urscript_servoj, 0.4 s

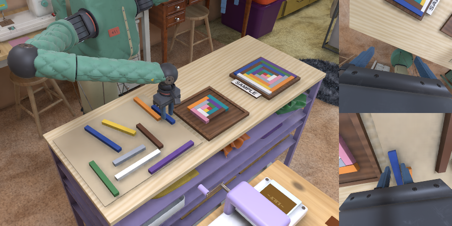R joints 121 52 -123 113 104 -75 64, 713 -272 33, 0 0 -100, -16 -99 0, 29. L joints 116 59 -86 114 113 -108 59, 629 303 291, 0 0 -100, 0 -100 0, 110. Torso joints 466. Camera 1384 -1063 983, -47 57 -67, 77 64 0
servoj([2.1041, 0.8999, -2.1453, 1.9758, 1.8082, -1.3133, 1.1102]) # right
rq_move(187) # right
servoj([2.0209, 1.0311, -1.4929, 1.9847, 1.9778, -1.8855, 1.0294]) # left
rq_move(0) # left
set_torso([0.466])

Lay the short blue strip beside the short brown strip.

servoj([2.0994, 0.9004, -2.1459, 1.9754, 1.8040, -1.3105, 1.1100]) # right
